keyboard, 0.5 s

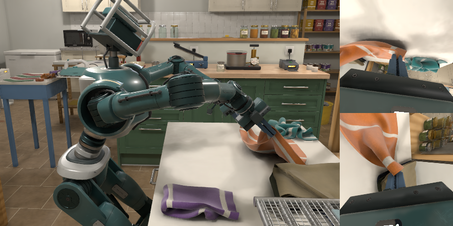R 351 366 1014, 72 70 3, 70 -72 3, 3. L 325 435 1317, 61 75 -27, 40 1 92, 4. Base. Camera 1312, 0 28 96, 100 0 0

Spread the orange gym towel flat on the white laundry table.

R> r37 s9 e1 l2 x1 L> d9 r63 s2 k1 e1 l3 x3
